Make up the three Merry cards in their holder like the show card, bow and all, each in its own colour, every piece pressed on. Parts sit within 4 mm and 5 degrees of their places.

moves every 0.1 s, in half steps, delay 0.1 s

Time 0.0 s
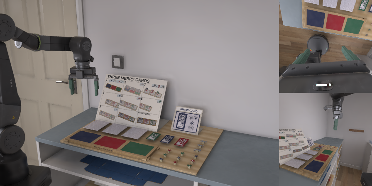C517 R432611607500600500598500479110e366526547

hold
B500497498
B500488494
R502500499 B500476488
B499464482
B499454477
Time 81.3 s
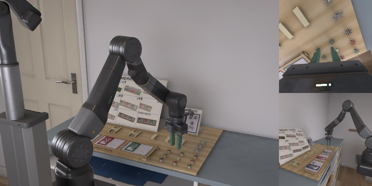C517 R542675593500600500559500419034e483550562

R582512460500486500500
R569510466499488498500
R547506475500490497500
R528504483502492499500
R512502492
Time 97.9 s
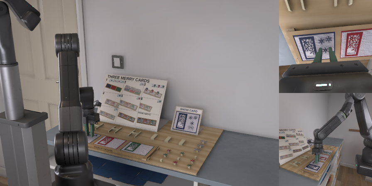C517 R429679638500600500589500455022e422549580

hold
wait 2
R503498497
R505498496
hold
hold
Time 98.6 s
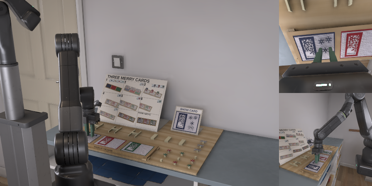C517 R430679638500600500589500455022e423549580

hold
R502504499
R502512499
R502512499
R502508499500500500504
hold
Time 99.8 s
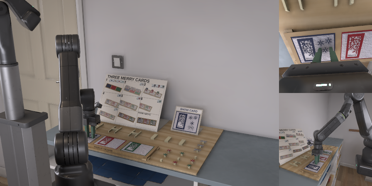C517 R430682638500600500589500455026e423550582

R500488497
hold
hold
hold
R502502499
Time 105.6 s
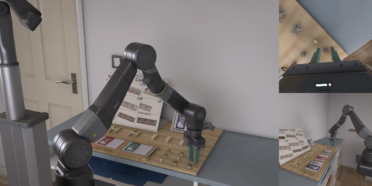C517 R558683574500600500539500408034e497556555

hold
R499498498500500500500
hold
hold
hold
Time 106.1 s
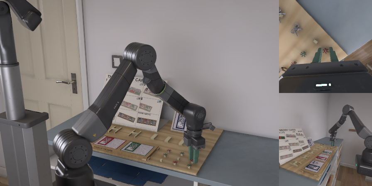C517 R558683574500600500539500408022e497556555

R497496500
R497488500
R493480501
R479476510500504500500
R459474523500508500500
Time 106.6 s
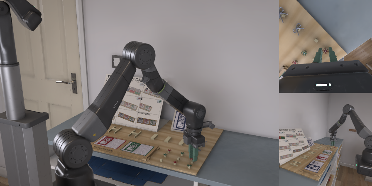C517 R557680574500600500539500408022e496555555

R437476537500508500500
R419478547500508500500
R409482551500510500500
R407484552500510500500
R409488553501508502500
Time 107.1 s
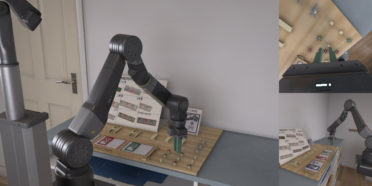C517 R538675586500600500531499405022e484548558

R409490553501508502500
R409492553500508500500
R407494552500508500500
R409496551501510502500
R409498551501510502500
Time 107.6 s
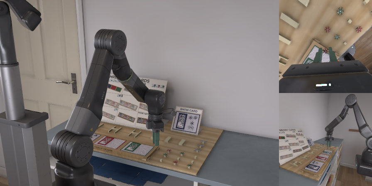C517 R511673602500600500522500403022e466543564

R409502551500508500500
R409504553500508500500
R410508552501508502500
R410510552501508502500
R410512552501510502500
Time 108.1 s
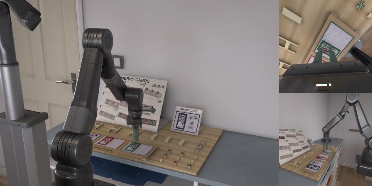C517 R489675615500600499515499401022e456543569

R412514551501510502500
R421514543501508502500
R434512537500508500500
R454510527502508499500
R472508514
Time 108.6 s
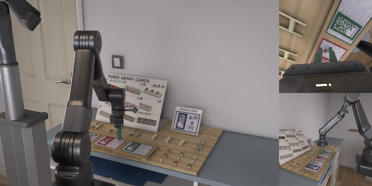C517 R467679628501600499506499400022e443546577

R488504505501502502500
hold
hold
hold
hold
hold
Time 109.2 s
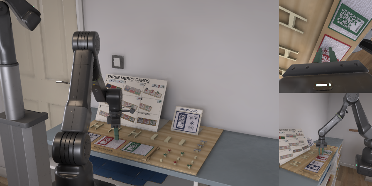C517 R466679628500600500505500400022e442547578

R500498497
R503498497
hold
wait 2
R500506497
R500512497
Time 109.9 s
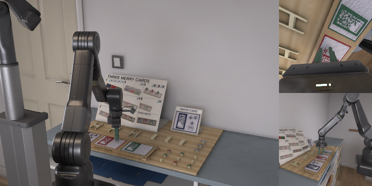C517 R466679628500600500505500400022e443546578

R500512497
R499508496500500500504
hold
hold
hold
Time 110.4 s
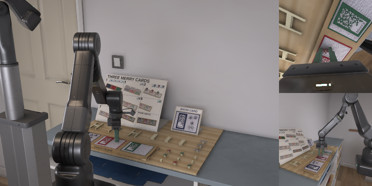C517 R466682628500600500505500400026e443548579

hold
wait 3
R500492500
R500486500500500500474
R500488497
hold
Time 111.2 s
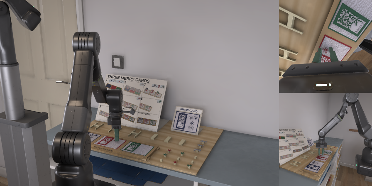C517 R466680628500600500505500400024e443547579

hold
hold
R496502498
R493506498
R495508497
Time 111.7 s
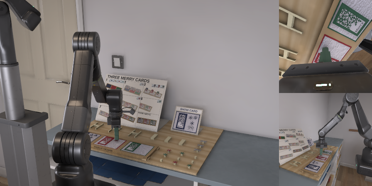C517 R465681628500600500505500400000e442547579

R497508497
hold
hold
R500492497
R503484497500498500534
R521478490500490500500
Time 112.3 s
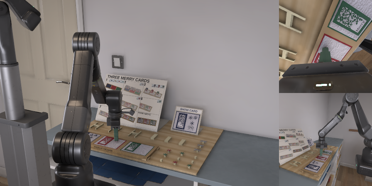C517 R465681628500600500505500400000e442547579

R541476480500480500500
R566478469501476502500
R583480462500476500500
R594482458500476500500
R595486457500474500500
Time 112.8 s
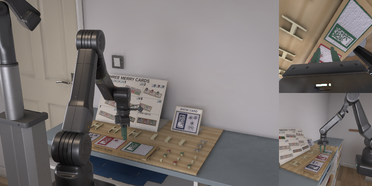C517 R479676622500600500522500402034e449544573

R597492455500474500500
R595496457500476497500
R595500457500476497500
R595504457499476498500
R595510457500476500500
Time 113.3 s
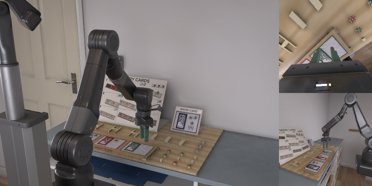C517 R504674611500600500544500410034e463544568

R592512459500476500500
R582514463499474498500
R569514469500476497500
R547512478502482499500
R528508486500486500500
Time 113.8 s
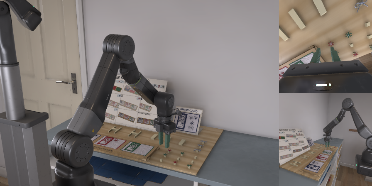C517 R528678601500600500563500423034e477549566

R512504492
hold
hold
hold
hold
hold
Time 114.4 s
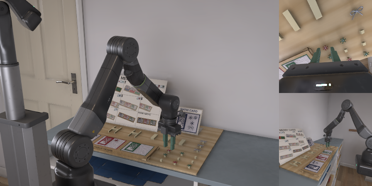C517 R532679600500600500568500427034e480551566

R496498501
hold
hold
hold
R499508498
R500518500
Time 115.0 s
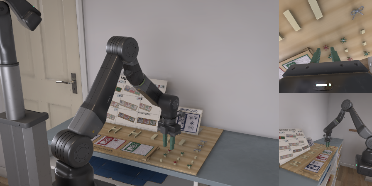C517 R532679600500600500568500427034e480551566

R500518500
R499512498
R499506498
R499502498
hold
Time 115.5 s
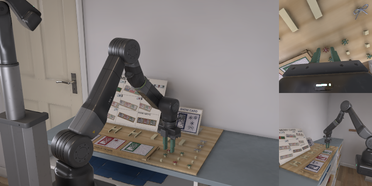C517 R532683600499600500568500427034e482553568

R499498498500500500486
hold
hold
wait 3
R497496500
R497488500
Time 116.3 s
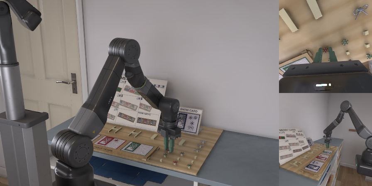C517 R532683600499600500568500427022e482553568

R494480500
R477476507502512499500
R455474518500524500500
R428476531499528498500
R407480539499528498500
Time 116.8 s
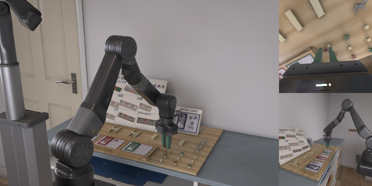C517 R527678602500600500561500421022e477549567

R396484543500528500500
R396488543501528502500
R396496543501528502500
R395502544500528500500
R395506544500528500500
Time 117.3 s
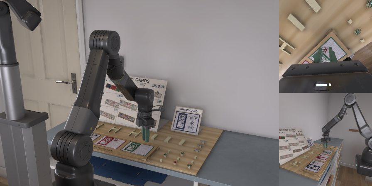C517 R501675613500600500539500408022e461545570

R399510543501530502500
R411514538501530502500
R426514530501528502500
R447512522501522502500
R468508512501516502500
